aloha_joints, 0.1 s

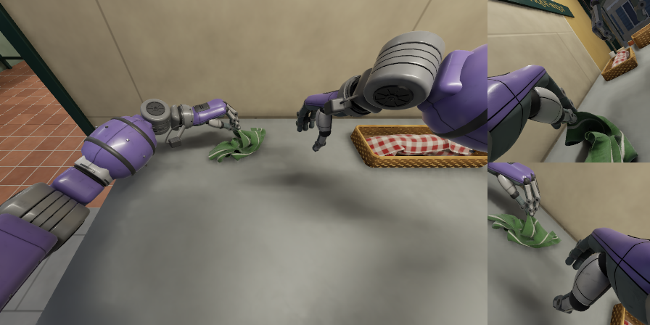R joints 115 58 -82 121 60 -69 51, 524 -157 167, 3 1 -100, 96 27 3, 55, tips 15 12 124, 21 82 125, 4 82 125, -12 83 122. L joints 79 28 -46 68 115 -45 -69, 646 30 97, 26 -58 -78, -32 71 -63, 0, tips 15 -44 125, 20 -55 127, 3 -52 128, -13 -47 122. Torso joints 386. Base. Head 0 49. Camera 179 0 463, 66 0 -75, 0 -100 0
[1.387, 0.495, -0.809, 1.193, 2.013, -0.780, -1.202, 0.00, 0.015, -0.044, 0.125, 0.020, -0.055, 0.127, 0.003, -0.052, 0.128, -0.013, -0.047, 0.122, 1.999, 1.014, -1.429, 2.110, 1.050, -1.202, 0.898, 0.57, 0.015, 0.012, 0.124, 0.021, 0.082, 0.125, 0.004, 0.082, 0.125, -0.012, 0.083, 0.122, 0.386, 0.000, 0.000, 0.000, 0.001, 0.850]

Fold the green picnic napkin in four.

[1.400, 0.528, -0.814, 1.253, 1.995, -0.772, -1.137, 0.00, 0.017, -0.064, 0.118, 0.020, -0.041, 0.121, 0.005, -0.043, 0.123, -0.013, -0.048, 0.122, 1.999, 1.014, -1.429, 2.109, 1.050, -1.201, 0.898, 0.58, 0.015, 0.012, 0.124, 0.021, 0.082, 0.125, 0.004, 0.082, 0.125, -0.012, 0.082, 0.122, 0.386, 0.000, 0.000, 0.000, 0.002, 0.849]
